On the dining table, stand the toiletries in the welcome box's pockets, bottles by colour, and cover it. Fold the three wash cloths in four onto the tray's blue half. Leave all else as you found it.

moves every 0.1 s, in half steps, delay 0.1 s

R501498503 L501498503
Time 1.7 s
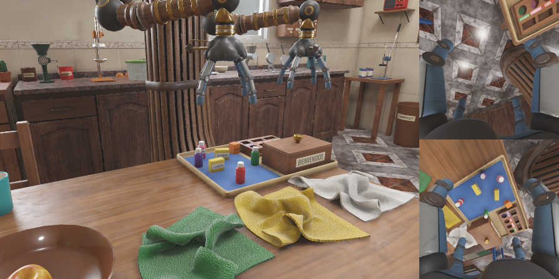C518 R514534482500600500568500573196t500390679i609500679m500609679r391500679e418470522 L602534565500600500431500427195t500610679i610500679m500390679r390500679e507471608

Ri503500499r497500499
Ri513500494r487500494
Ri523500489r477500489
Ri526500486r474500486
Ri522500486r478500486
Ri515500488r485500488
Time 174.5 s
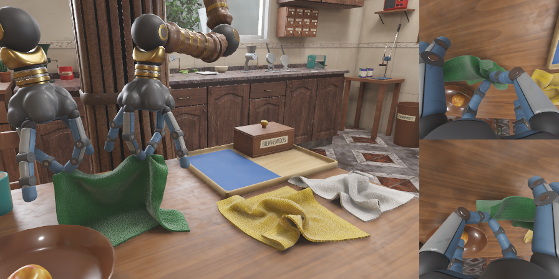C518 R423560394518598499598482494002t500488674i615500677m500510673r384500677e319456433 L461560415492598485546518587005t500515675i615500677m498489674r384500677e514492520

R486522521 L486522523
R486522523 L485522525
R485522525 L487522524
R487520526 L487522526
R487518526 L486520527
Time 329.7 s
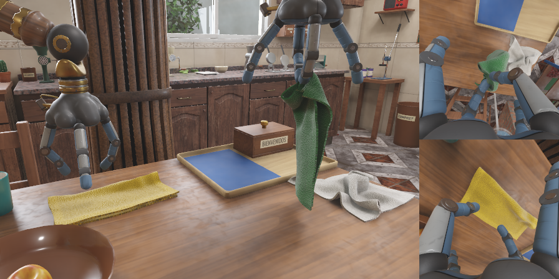C518 R426566414500600500592500540066t500457679i644500659m500543679r354500658e335445412 L551513408500600500506500600005t500514676i616500677m499489675r384500677e581433508

hold
hold
hold
hold
hold
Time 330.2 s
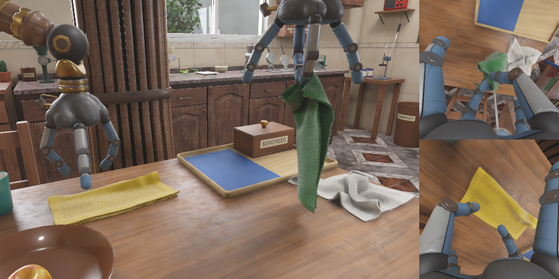C518 R426566414500600500592500540066t500457679i644500659m500543679r354500658e335445412 L551513408500600500506500600005t500514676i616500677m499489675r384500677e581433508

hold
hold
hold
hold
hold
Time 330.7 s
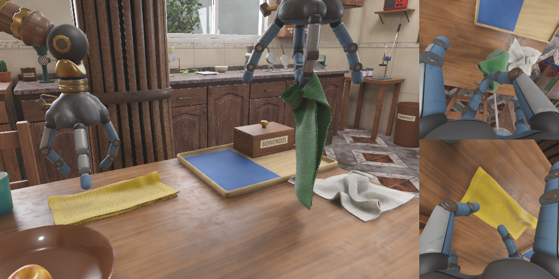C518 R426566414500600500592500540066t500457679i644500659m500543679r354500658e335445412 L551513408500600500506500600005t500514676i616500677m499489675r384500677e581433508

hold
hold
hold
hold
hold
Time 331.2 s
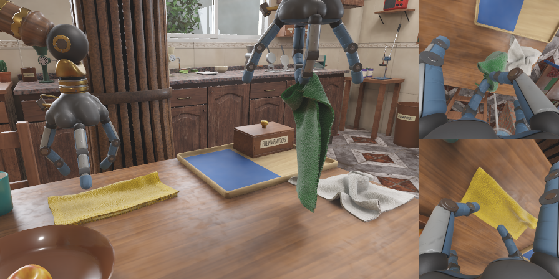C518 R426566414500600500592500540066t500457679i644500659m500543679r354500658e335445412 L551513408500600500506500600005t500514676i616500677m499489675r384500677e581433508

hold
hold
hold
hold
hold
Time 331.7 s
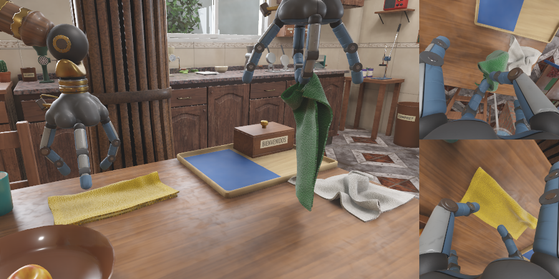C518 R426566414500600500592500540066t500457679i644500659m500543679r354500658e335445412 L551513408500600500506500600005t500514676i616500677m499489675r384500677e581433508

hold
hold
hold
hold
hold
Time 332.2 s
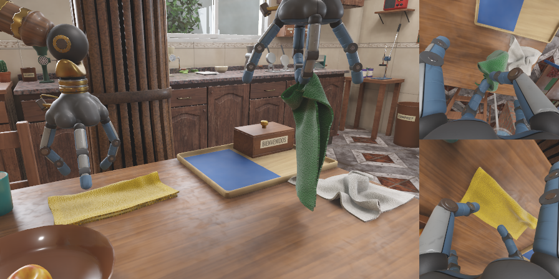C518 R426566414500600500592500540066t500457679i644500659m500543679r354500658e335445412 L551513408500600500506500600005t500514676i616500677m499489675r384500677e581433508

hold
L500502500
L499506498
L495512495
L492516492e490502483
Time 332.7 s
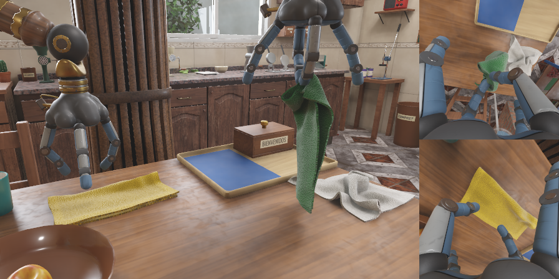C518 R426566414500600500592500540066t500457679i644500659m500543679r354500658e335445412 L551514408500600500506500600005t500514676i616500677m499489675r384500677e580433508

L487522488500502500500e487504478
L480526489e483510477
L470528490500504500500e480514476
L465524491e480512476
L463522492498504499500
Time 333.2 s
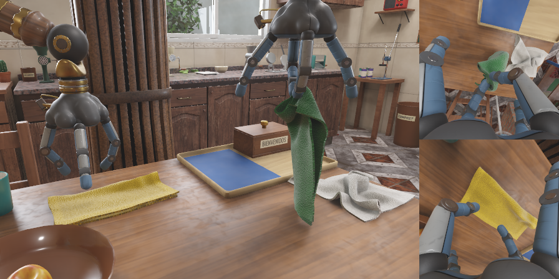C518 R426566413500600500592500540066t500457679i644500659m500543679r354500658e334445411 L546521404500600500508500600005t500514676i616500677m499489675r384500677e577436503

L460524494500506500500
L460526495500506500500
L462528494
L462534494498502499500
L462538496
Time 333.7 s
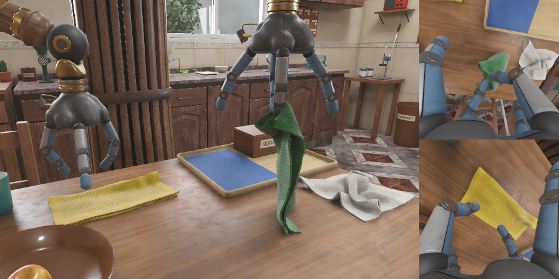C518 R426566413500600500592500540066t500457679i644500659m500543679r354500658e334445411 L536528401500600500512500599005t500514676i616500677m499489675r384500677e571440498

L463540498500502500500e475516479
L465540499e475514479
L464542496499502502500
L466542497498504501500
L465542499
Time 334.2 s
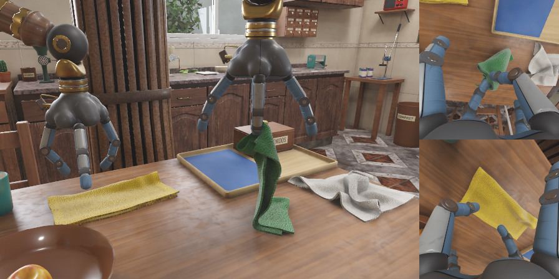C518 R426566413500600500592500540066t500457679i644500659m500543679r354500658e334445411 L525540400500600501514499599005t500514676i616500677m498489675r384500677e565445494

L465542499
L466540497500502500500
L466540497e467512477
L463542498498502499500
L466542497498502499500
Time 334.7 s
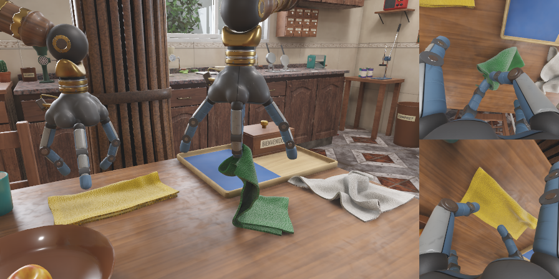C518 R425566413500600500592500540066t500457679i644500659m500543679r354500658e334445411 L515552398499600500516500599005t500514676i616500677m498489675r384500677e556451490

L467540499
L465536499500502500500
L467532499
L469528500
L471528500
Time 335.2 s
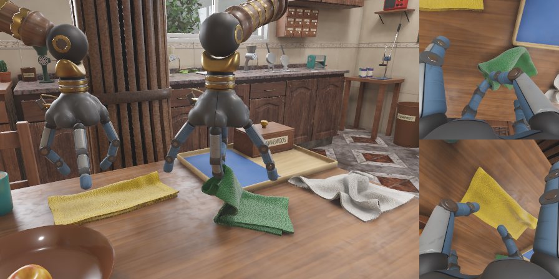C518 R425566413500600500592500540066t500457679i644500659m500543679r354500658e335445411 L506563397500600501517499598005t500514676i616500677m498489675r384500677e547455486

L471528500
L468528502e469508483
L468526502e469506483
L469526500e467508485
L469528500e464510486
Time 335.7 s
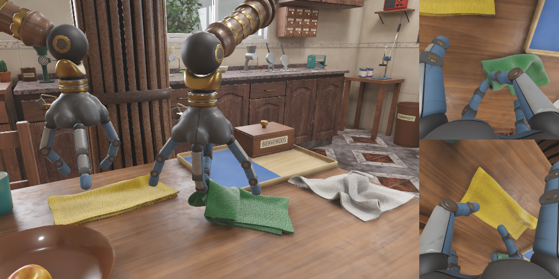C518 R425566414500600500592500540066t500457679i644500659m500543679r354500658e335445411 L497572397500600501517499598005t500514676i616500677m498489675r384500677e539458482

L471528500e464510486
L469526500e462510488
L468528502e460510487
L470528502e460508487
L473522501e464506488
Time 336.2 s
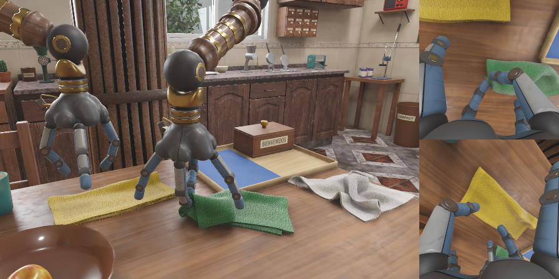C518 R425566413500600500592500540066t500457679i644500659m500543679r354500658e335445411 L488580396500600501517499598005t500514676i616500677m498489675r384500677e530461479

L477518500e468504489
L485514502e473504493
L491508504e481502495
L495502503
hold
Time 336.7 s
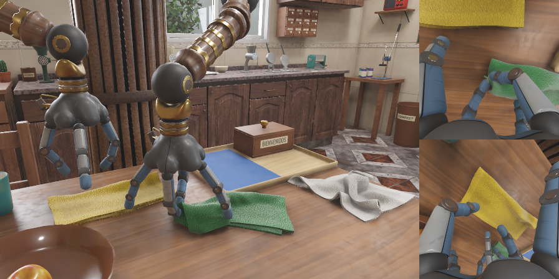C518 R425566413500600500592500540066t500457679i644500659m500543679r354500658e335445411 L483585396500600501517500598005t500514676i616500677m498489675r384500677e523463477

hold
hold
L499500502502500501500
L499504502504500499500
L499506502506500500500
L501506502506500500500
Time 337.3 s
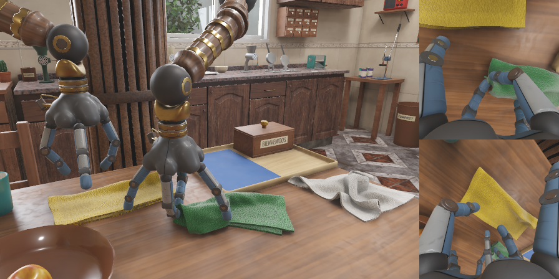C518 R426566414500600500592500540066t500457679i644500659m500543679r354500658e335445411 L482586396500600502517498598005t500514676i616500677m498489675r384500677e521463476

L501504502t500497498i507500497m502504497r493500496
L501504502502500499500t500503501i517500491m502496502r483500491
L502502501t500510503i523500487m502487504r477500487
L499498496t500508502i516500489m502489504r480500487
L499498496t500511502i515500489m501486503r486500489
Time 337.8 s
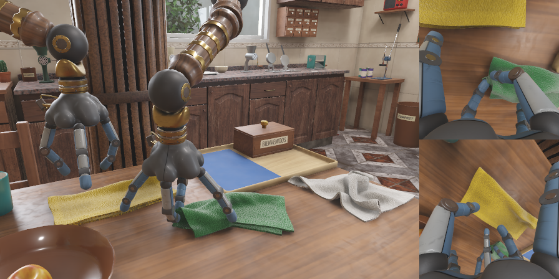C518 R425566413500600500592500540066t500457679i644500659m500543679r354500658e335445411 L482588395501600506517494598013t500518677i631500669m499485676r369500669e515462473

L499498496t500503500m500495501r491500493
L499498496500500500500t500506500i507500494m500493500
L499498496t500502500m500498500
L499496496500500500500t500506500m500494500
L501496496t500503500m500497500
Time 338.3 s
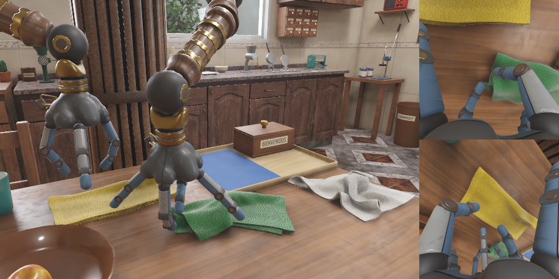C518 R425566413500600500592500540066t500457679i644500659m500543679r354500658e335445411 L482588393501600506517493598036t500528679i645500658m500472679r354500658e512461472

L499498496502500501500t500505500m500494500
L499498496t500502500m500497500
L499498496t500505500m500494500
L501498496t500503500m500497500
L499498496501500498500t500506500m500494500
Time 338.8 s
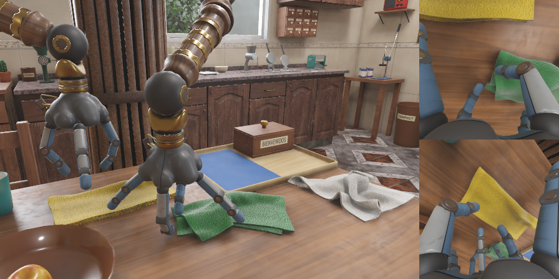C518 R425566413500600500592500540066t500457679i644500659m500543679r354500658e335445411 L482588391501600508517492598048t500534679i646500657m500466679r354500658e506460469

L499498498t500503500m500497500
L499498498t500505500m500495500
L501496498t500502500
L500492500t500504500m500496500
L501488504t500502500
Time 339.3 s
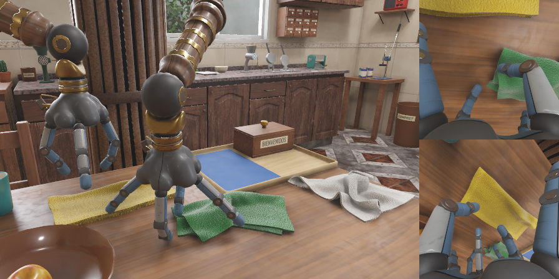C518 R425566413500600500592500540066t500457679i644500659m500543679r354500658e335445411 L481589389501600508517492598061t500541679i646500657m500460679r354500658e500459467

L502482507498500501500
L504476507496500501500
L504472507493500502500
L504468507493500502500
L506468510493500502500
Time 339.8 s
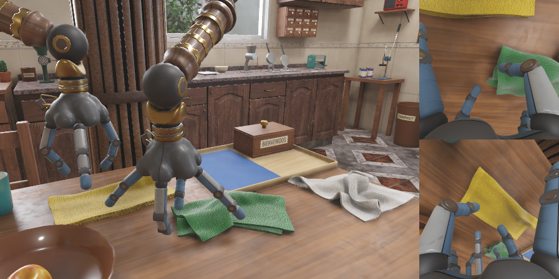C518 R426566413500600500592500540066t500457679i644500659m500543679r354500658e335445411 L482584389501600505517495598065t500542679i646500657m500457679r354500658e511459470

L510468511494500500500e548494513
L519464515496500501500e550490513
L530460520498500501500e557492519
L540462527
L549464532500502500500
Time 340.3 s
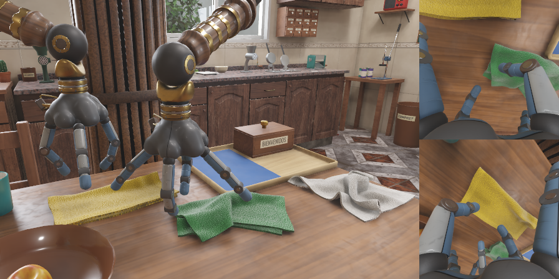C518 R425566413500600500592500540066t500457679i644500659m500543679r354500658e335445411 L486575392500600500517500598065t500542679i646500657m500457679r354500658e529458476

L555466533
L555470535502502501500
L555472535502502501500e552490530
L555470535e552486530
L555470535502502501500e547488533
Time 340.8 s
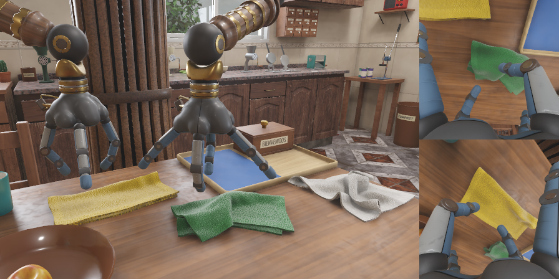C518 R426566414500600500592500540066t500457679i644500659m500543679r354500658e335445411 L500566400500600499519501598065t500542679i646500657m500457679r354500658e547457487

L555470535e545488535
L555470535502502501500e545486535
L555470535e542486536
L555472535500502500500e540486536
L556474538e540486538
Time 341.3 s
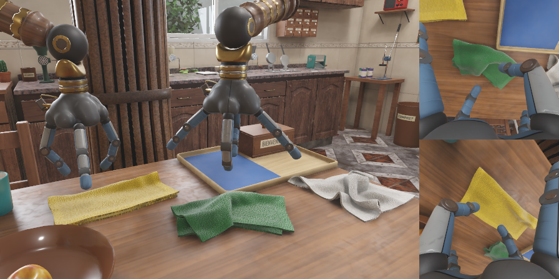C518 R426566414500600500592500540066t500457679i644500659m500543679r354500658e334445411 L515558409500600499521501598065t500542679i646500657m500457679r354500658e561454498

L558476540502502501500e537486541
L560480545e536486545
L564484548e537486549
Rt500499500m500501500 L565490551500502500500e536488551
R503502505500498500500 L565492552
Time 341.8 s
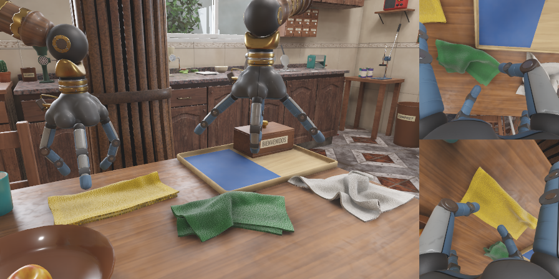C518 R426566414500600500592500540066t500457679i644500659m500543679r354500658e334445411 L534552422500600499522501597065t500542679i646500657m500457679r354500658e575449516

R507506506 L567492553
R511512507500496500500 L567492553
R514518510500492500500 L565492552502502499500e526480548
R517522513500490500500 L565492552e525478546
R519526513500490500500 L565492551e522480549
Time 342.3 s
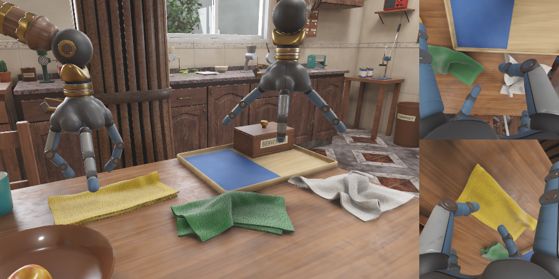C518 R428569415500600500590500544068t500457679i644500659m500544679r354500658e337447411 L550550434500600499524501597065t500542679i646500657m500457679r354500658e581446529

R521528514500490500500 L565492551500502500500e520482551
R520528511500490500500 L565492552e518482550
R516526510500492500500 L565492552e516482548
R510526509498494499500 L563492552e515482545
R509526506 L563492552502502501500e512480547
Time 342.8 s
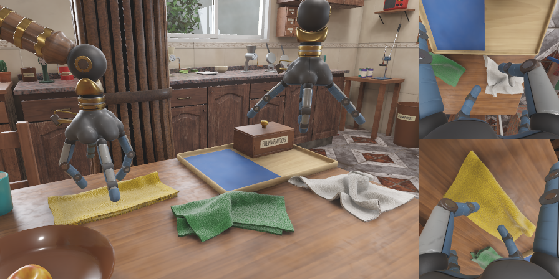C518 R433577418499600500586500552068t500457679i644500659m500544679r354500658e345451410 L569548448500600499525501597065t500542679i646500657m500457679r354500658e587441545

R505524505 L565492552e509482544
R501522502 L565492551500502500500e508482541
R501522502 L563492550e508482539
R501520504 L555492544e506484533
R499518504 L544494539e504488524
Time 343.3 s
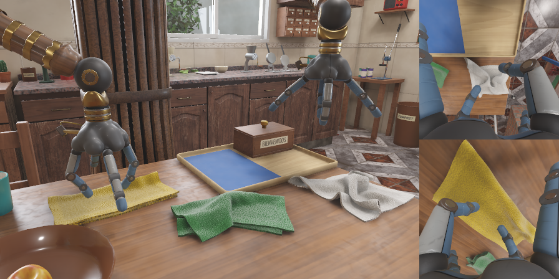C518 R435584419500600500585500553068t500457679i644500659m500544679r354500658e349455412 L587547462500600499527501596065t500542679i646500657m500457679r354500658e590436559

R500512500 L532494527
R500508500 L520496518
L508496508
L501498504
L498498501
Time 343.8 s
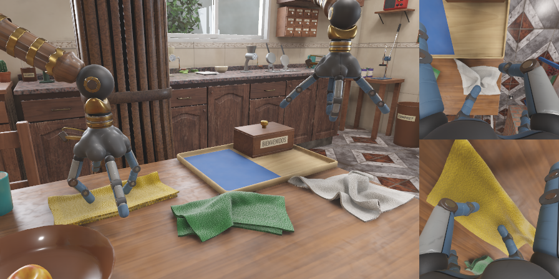C518 R436587419500600500585501553068t500457679i644500659m500544679r354500658e350457413 L596546469499600499527501596065t500542679i646500657m500457679r354500658e591433565

hold
L496498499500502500500
hold
R496500501 L498498501
hold
hold
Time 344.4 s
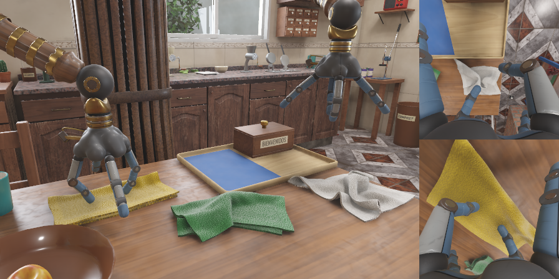C518 R435587419500600500585500553068t500457679i644500659m500544679r354500658e350457413 L596546469499600500528501596065t500542679i646500657m500457679r354500658e591433565

hold
R498502499
R498508499
hold
hold
hold
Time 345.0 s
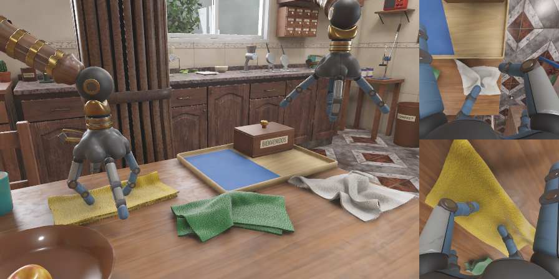C518 R435589419500600500585500553068t500457679i644500659m500544679r354500658e350458413 L596546469499600500528501596065t500542679i646500657m500457679r354500658e591433565

R498502501
hold
R498502501m499500500
hold
Rt500499500
Rm500500501
R498502499
hold
Rt500501500i502500498m500498500
Rt500504499i500500499m500494498r503500502
Rt500508498i496500504m500489497r507500506
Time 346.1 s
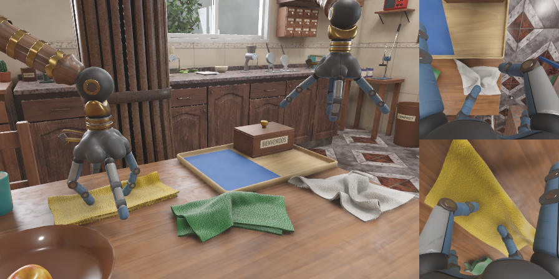C518 R435589419500600500585500553067t500456679i644500659m500543679r354500658e350458413 L596546469499600499528501596065t500542679i646500657m500457679r354500658e591433565

R496504501i492500506m500490497r508500506
Rt500506499i492500506m500492498r508500506
Rt500504499i492500506m500494498r508500506
Rt500504499i492500505m500496499r508500505
Rt500502500i492500505m500498500r508500505
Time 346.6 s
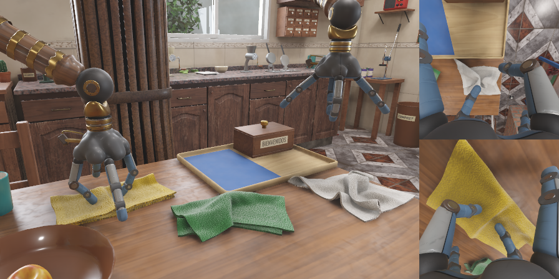C518 R435589419500600500585501553048t500465677i634500667m500532676r365500666e350458414 L596546469499600500528501596065t500542679i646500657m500457679r354500658e591433565

R500502500t500500501i495500503m500501502r508500505
Rt500498501i497500502m500503502r507500504
R498502499t500498501i500500499r501500501
Ri504500497r495500497
Ri506500496m499504502r493500496
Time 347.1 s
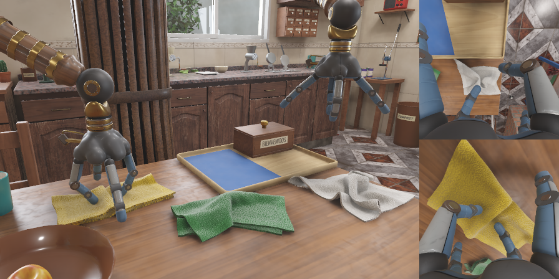C518 R435589419499600500585501553045t500466677i626500672m501530676r375500672e351458414 L596546469499600499528501596065t500542679i646500657m500457679r354500658e591433565

R498502501t500498501i511500493m499505502r489500493
Rt500497501i516500488r484500488
Rt500500501i511500492m500499500r489500492
R498504499t500503499i499500501m500495498r501500501
Ri492500506m500494498r508500506
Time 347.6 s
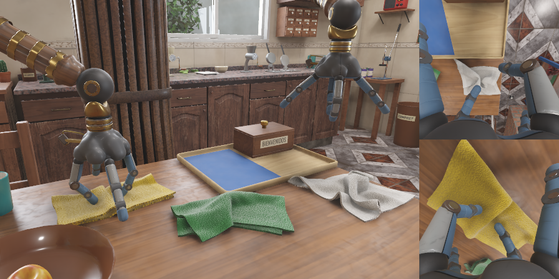C518 R435589419500600500585501553046t500465677i642500661m500531676r358500661e351458414 L596546469499600500528501596065t500542679i646500657m500457679r354500658e591433565

R498502501t500503499i492500506r508500506
R498502501i492500506r508500506
Rt500502500i492500505m500498500r508500505
R498502501i492500505r508500505
Ri493500504m500498500r507500504
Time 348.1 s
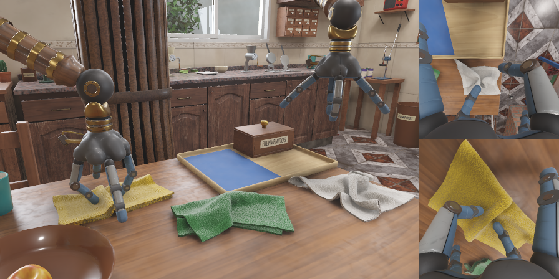C518 R435590419499600500585501553038t500469676i632500669m500526675r368500669e351458414 L596546469499600500528501596065t500542679i646500657m500457679r354500658e591433565

R498504501t500502500i492500504r508500504
Ri493500504m500498500r507500504
Ri493500503r507500503
Rt500501500i494500503m500498500r506500503
Rt500501500
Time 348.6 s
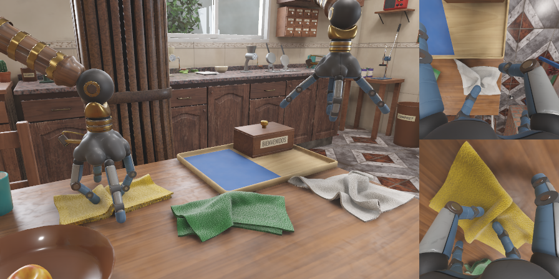C518 R435590419499600499585501553033t500471676i620500675m500524675r380500675e351458414 L596546469499600499528501596065t500542679i646500657m500457679r354500658e591433565

Ri497500501r503500501
Rt500501500m500499500
hold
hold
Rm500499500
hold
Rt500501500
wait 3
Rt500504499i501500500m500495498r499500500
Rt500505498m500492497
